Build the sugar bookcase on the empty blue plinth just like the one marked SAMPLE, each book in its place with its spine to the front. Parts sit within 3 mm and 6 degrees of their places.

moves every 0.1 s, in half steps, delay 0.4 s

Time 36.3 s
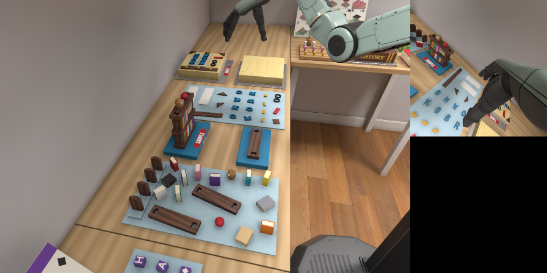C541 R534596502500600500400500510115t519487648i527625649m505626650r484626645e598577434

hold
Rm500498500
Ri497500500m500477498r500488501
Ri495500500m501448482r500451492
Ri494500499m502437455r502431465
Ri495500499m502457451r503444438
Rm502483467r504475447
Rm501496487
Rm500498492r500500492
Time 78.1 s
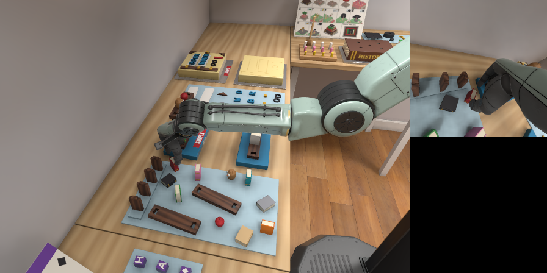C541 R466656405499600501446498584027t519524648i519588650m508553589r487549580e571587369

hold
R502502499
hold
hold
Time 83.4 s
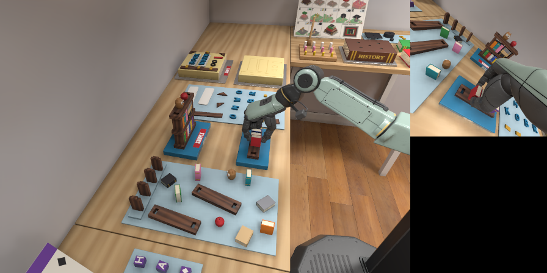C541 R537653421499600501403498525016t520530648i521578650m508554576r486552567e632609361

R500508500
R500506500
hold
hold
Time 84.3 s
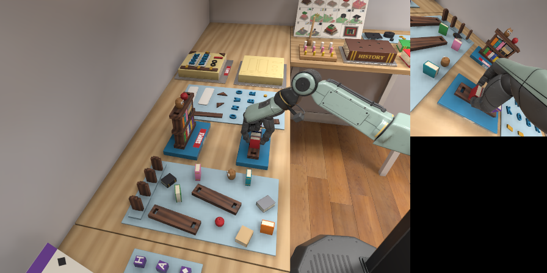C541 R537656422499600501403498526016t520530648i521578650m508554576r486552567e631609362

Rt500499500i500501500
Rt500497500i500503500
Rt500493500i499508500m500499504r500498504
Rt500494500m500499507r500497507
Rt500498500m500500507r500497508
Rt500501500m499500507r500499507
Rm499500506r500500505
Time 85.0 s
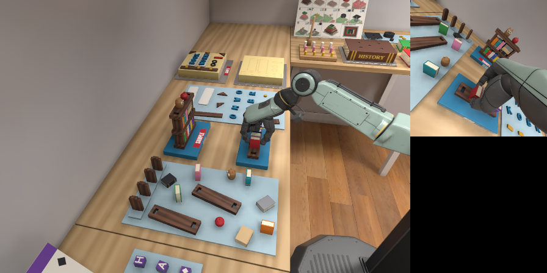C541 R537656422499600501403499526022t519527648i520582650m508554576r487552567e631609362

Rm500500503r500500503
Rm500500502r500500502
Rm500500502
hold
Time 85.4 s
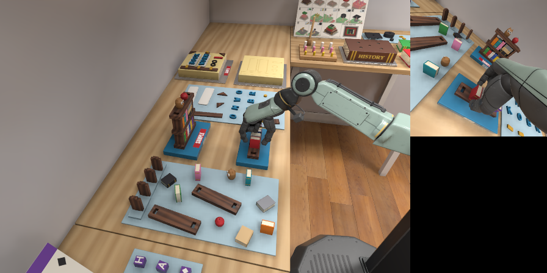C541 R537656422499600501403499526028t519523648i519589650m508553586r487549577e631609362

hold
R500490500
R500478500
R500462500
R497454499500498500500
R486466490502488499500
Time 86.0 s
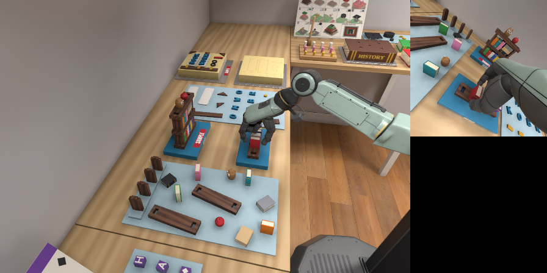C541 R537656422499600501403499526028t520524648i519589650m508552589r487549580e631609362

R470484477504474499500
R442496456507452495500
R418498437510430494500
R406498427514420497500
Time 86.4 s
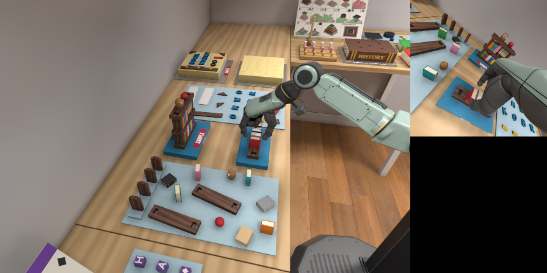C541 R537649422498600501403498525028t520524648i519589650m508552589r487549580e631609363

R401500425515416499500
R402500424516414502500
R404500423515414505500
R404500423514414508500
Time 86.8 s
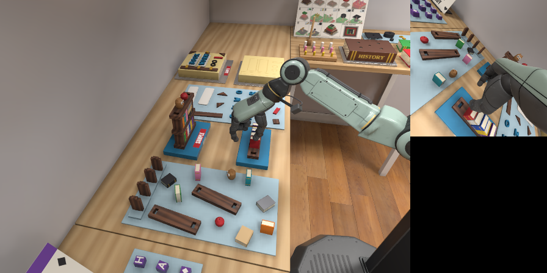C541 R525647413500600507401501490028t520524648i519589650m508552589r487549580e622608368

R405498425512416510500
R412500431509422512500
R418502437507426512500
R431508447504436511500
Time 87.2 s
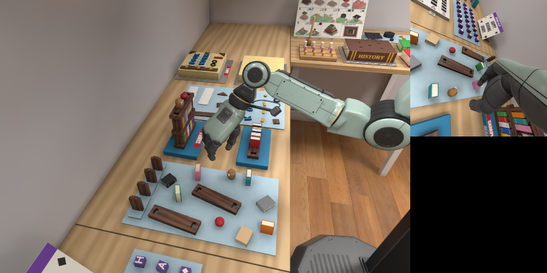C541 R503647397492598518427506432028t520524648i519589650m508552589r487549580e603603375

R445518457502450510500
R458524469501462508500
R476524481500476506500
R491518493
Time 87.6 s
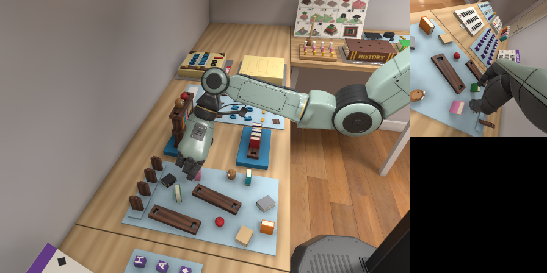C541 R483647382474595516478510403028t520524648i519589650m508552589r487549580e581593377

R499510498501498502500
hold
hold
hold
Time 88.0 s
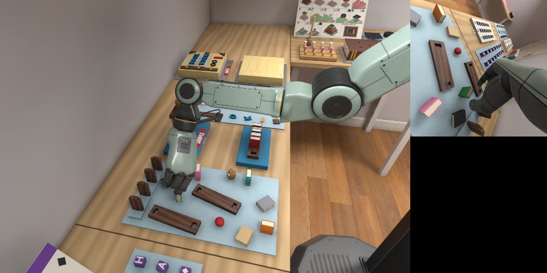C541 R473652374465593508507511401028t519524648i519589650m508552589r487549580e568583377

R500510500
R500522500
R500532500
R498538501
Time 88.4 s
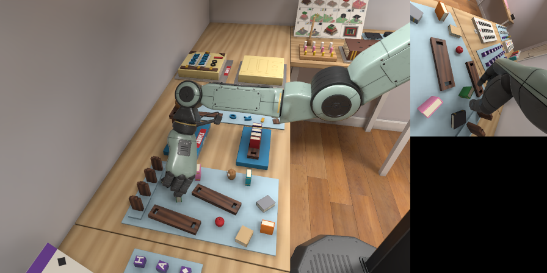C541 R472653374464593508508512401028t520524648i519589650m508552589r487549580e568583377

R500534500
R500526500
R500512500500500500500
hold
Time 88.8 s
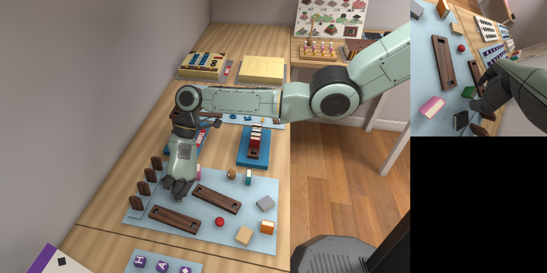C541 R472657374465593508508511401028t520524648i519589650m508552589r487549580e567582377

R502500499
hold
Rt500501500i500497499
Rt500504500i500494499
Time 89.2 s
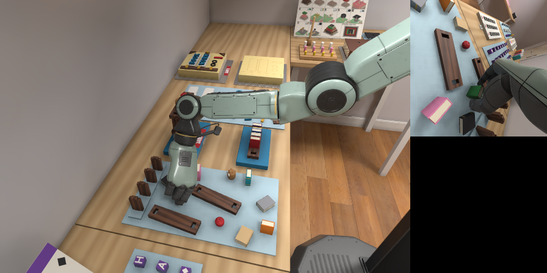C541 R472663374465593508508511401028t520524648i519589650m508552589r487549580e565580378

R500502500i500495500
Rt500504500
Rt500503500i501496500
Rt500503500i501495500
Rt500503500i501495500
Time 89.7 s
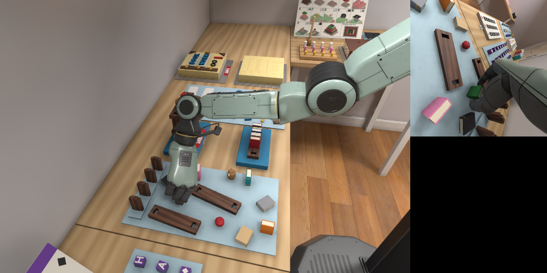C541 R472663374465593508508511401025t520525648i520586650m508552589r487549580e565580378

Rt500499500i499500500
R500498500t500504499i500496499r500500499
R500492500t501509498i501491498m500500496r500500496
R503484501500502500500t501512498i502488497
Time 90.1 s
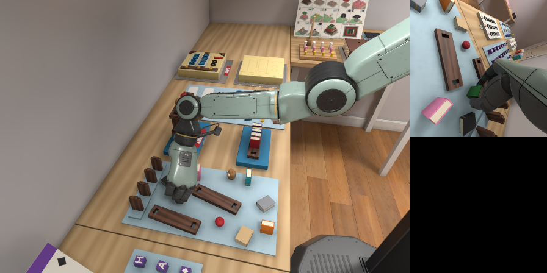C541 R472663374465593508508511401018t520529648i521581650m508553589r487549580e565580378

R511474506500510500500m500500496r500500496
R518464513500516500500t500512498i501488497m500500496r500500497
R523462515500518500500m500500496r500500497
R526462518500524500500m500500496r500501497
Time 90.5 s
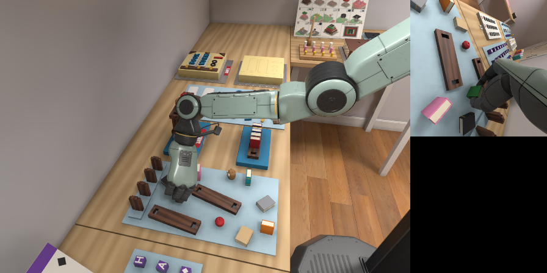C541 R472662374465593508508511401017t520530648i520580650m508553588r487549578e565580378

R535468523499532498500t501512497i502488497m500500496r500501497
R542470527500538500500
R547470527500540500500m500500497r500501497
R553474531500546500500
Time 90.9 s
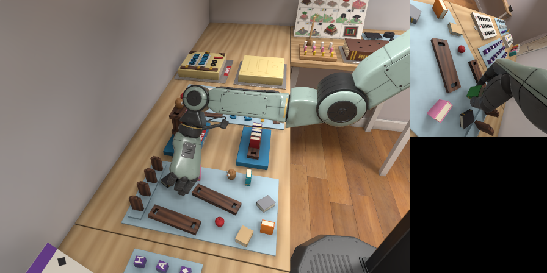C541 R476655376466593511498511401016t519531648i520579650m508553582r487549573e573588377

R563486542502560499500m500501498r500501498
R574496549502570499500
R582498557500576500500
R587500561500582500500
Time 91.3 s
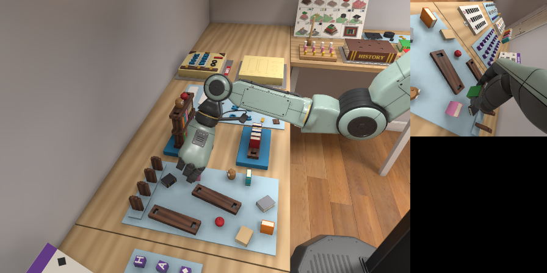C541 R485648382470593520471511405015t519531648i521580650m508553578r487550570e587597374

R590500562502584499500
R591502564502584499500
R589502565502584499500
R586506563501582497500
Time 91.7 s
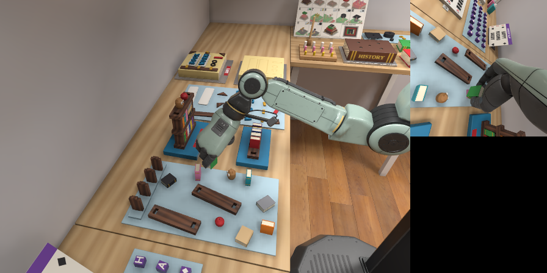C541 R501646393484594532429511431016t519531648i521580650m508554576r487551568e607605369

R572518554503568497500
R554530541504552499500
R531530525504530499500
R512522510501512497500
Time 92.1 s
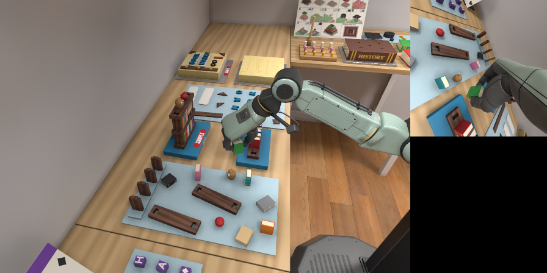C541 R522646407506594534401511487016t519531648i521580650m508554576r487551568e625609363

R503512501
R500504500502500499500
hold
hold
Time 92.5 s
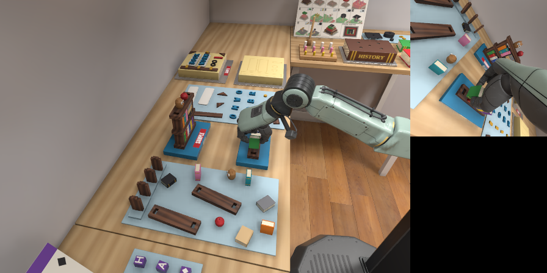C541 R535651416519594530404511527016t519531648i521580650m508554576r487551568e631609361

R501502502501500502500
R500506504
R502510506500502504500
R502510506
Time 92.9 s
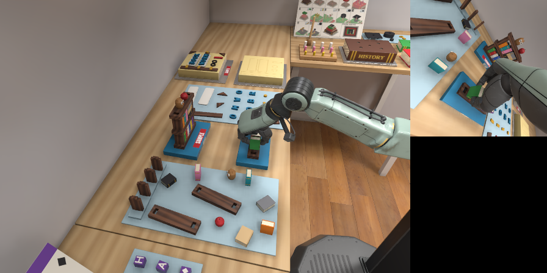C541 R535652416520593530405511528016t519531648i521580650m508554576r487551568e631609361

R501510502
R500510500501500502500
R500508500
R500506500
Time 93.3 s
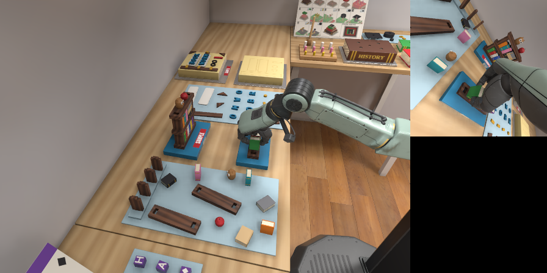C541 R535653417518594530405510529016t519531648i521580650m508554576r487551568e632609360

hold
hold
Rt501509498i501491498
R500502500t500503499i500497499
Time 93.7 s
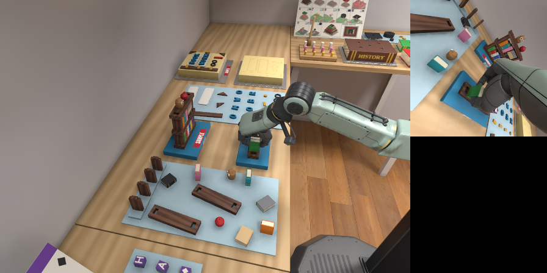C541 R535656417517594530405508529016t519531648i521580650m508554576r487551568e633610360

Rt500499500i500501500
hold
Rt500499500i500501500
hold
Rt501497500i500503500
Rt500495500i499506500m500499504r500499503
R500492500m500498508r500499506
R500480500m500498509r500499506
R500456500i500501500m500500507r500499507
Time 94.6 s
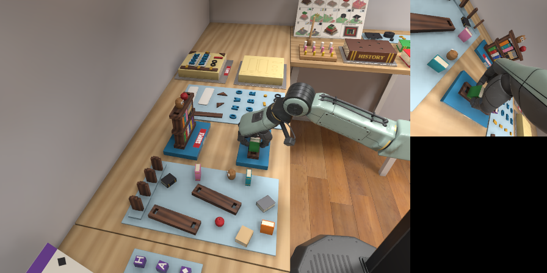C541 R535656417517594530405508529019t519529648i520582650m508554576r487551568e633610360

R496438501m500501504r500499506
R480438499498500501500m500500503r500499504
R459448494494500502500m500500503
R425470488491498504500r500500501
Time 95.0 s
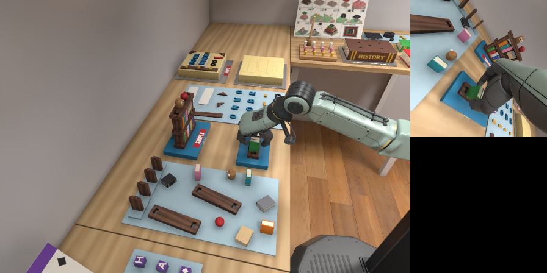C541 R536654417517594530405508529026t519525648i519588650m508552584r487550573e633610360

R393490483490498506500
R377498481488498507500
R373498480486498509500
R373498480485498510500
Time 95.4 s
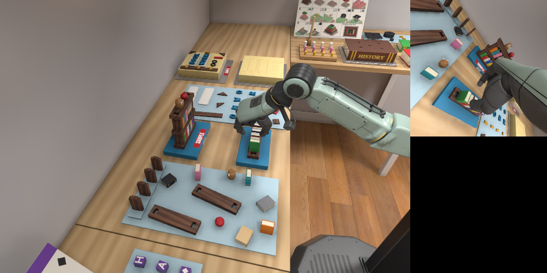C541 R531641416516595528405507529026t519524648i519588650m508552589r487548579e627609363

R373498480485496510500
R373498480487496511500
R373500480487498511500
R384504482487500511500
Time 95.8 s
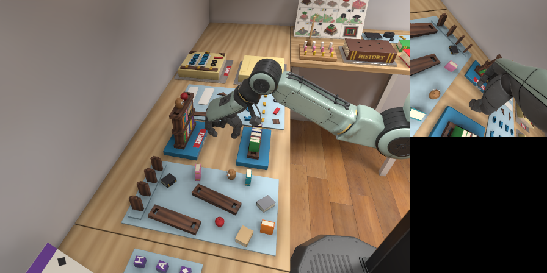C541 R505640412511597520404506527026t519524648i520588650m508552590r487549580e607605369

R397506484489498511500
R411514487490498508500
R427528489492500507500
R443538492494500507500
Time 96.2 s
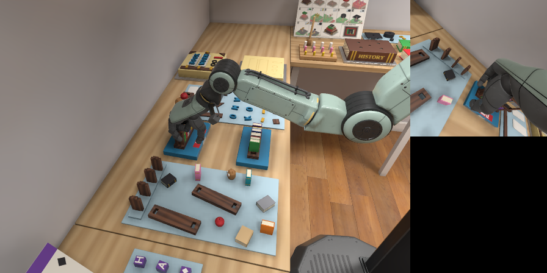C541 R477640407505599509403503524026t519524648i520588650m508552590r487549580e586596374

R467534493
R489522498500500504500
R500512500
hold
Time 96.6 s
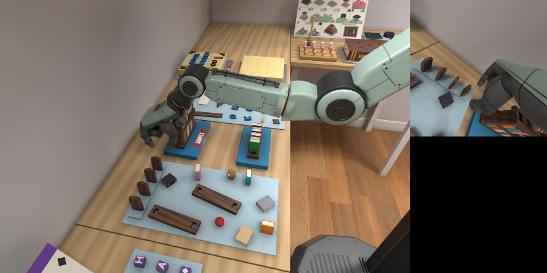C541 R457643404501600502403500524026t519524648i520588650m508552590r487549580e570584377

hold
R499512503
R498524501501502502500
R500532500
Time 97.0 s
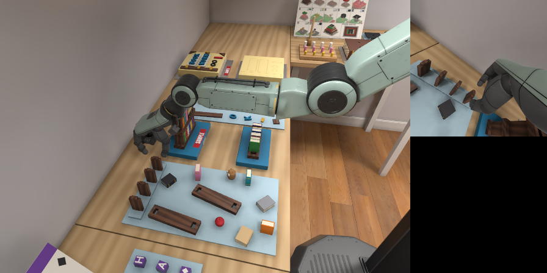C541 R452649403499600500403499523026t519524648i520588650m508552590r487549580e566581378

R502538499
R501534502
R500526500
R502514499
